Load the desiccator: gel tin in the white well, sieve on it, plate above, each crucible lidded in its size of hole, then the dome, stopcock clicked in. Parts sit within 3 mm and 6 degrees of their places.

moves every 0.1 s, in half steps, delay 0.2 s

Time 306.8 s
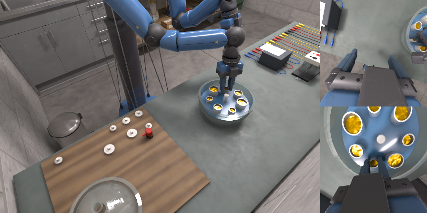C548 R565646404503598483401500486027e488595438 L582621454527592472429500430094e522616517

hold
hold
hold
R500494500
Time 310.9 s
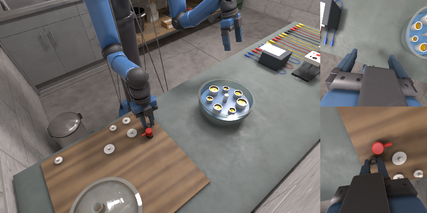C548 R477659368507599485412499453025e436617446 L582621454527592472429500430094e522616517

hold
hold
hold
hold
hold
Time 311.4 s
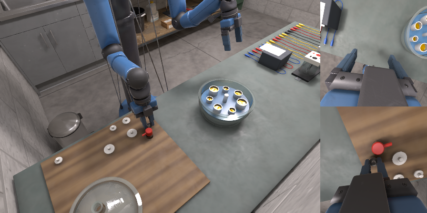C548 R477659368507599485412499453015e436617446 L582622454527592472429500430094e522616517

hold
R500500500500500500496
R500500500500500500504
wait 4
R502480501
R505456503
R522434506500498500500
R541424513
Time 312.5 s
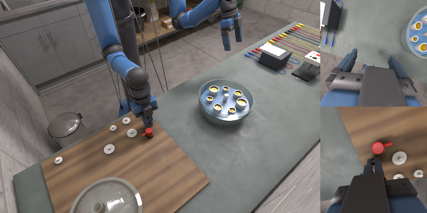C548 R477658368507599485412499453011e436617446 L582622454527592472429500430094e522616517

R563430519500496500500
R582442524501494498500
R591456527501494498500
R596468530500494500500
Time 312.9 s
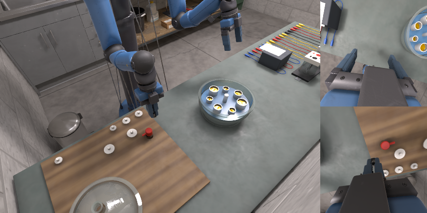C548 R486643371508599485413499451011e441616441 L582621454527592472429500430094e522616517

R598476531500494500500
R599480529501494498500
R601482530501494498500
R601484530501494498500
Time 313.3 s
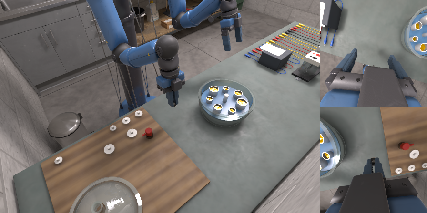C548 R507635377508599485415499448011e451613436 L582622454527592472429500430094e522616517

R598486531501494498500
R595488529501494498500
R582494526500494500500
R565502520500494500500
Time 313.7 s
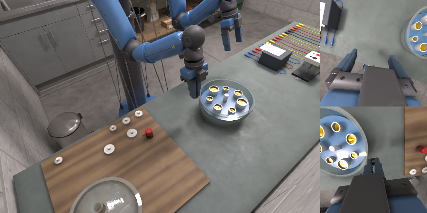C548 R529632384509599486417500444011e464608433 L582622454527592472429500430094e522616517

R541508513
R520510505
R508508502
hold
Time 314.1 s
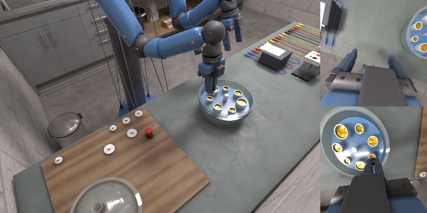C548 R544632388509599486419499441011e473604433 L582622454527592472429500430094e522616517

hold
hold
hold
hold
hold
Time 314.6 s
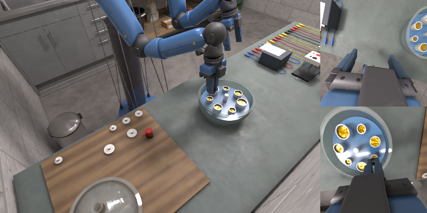C548 R545633389510599486419500441011e474603433 L582622454527592472429500430094e522616517

R497498501
hold
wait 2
R500516500
R500534500
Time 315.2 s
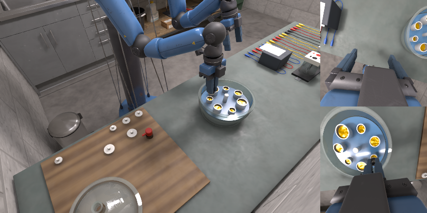C548 R544633389510599486419500441011e473604433 L582622454527592472429500430094e522616517

R498538499
R500530500
R500522500
R499514502
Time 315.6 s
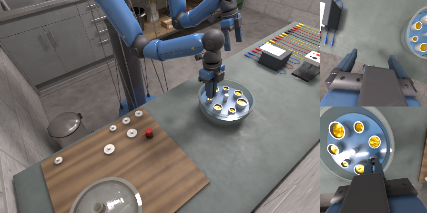C548 R544640389509599487419500441011e472605434 L582622454527592472429500430094e522616517

R499506502
hold
hold
hold
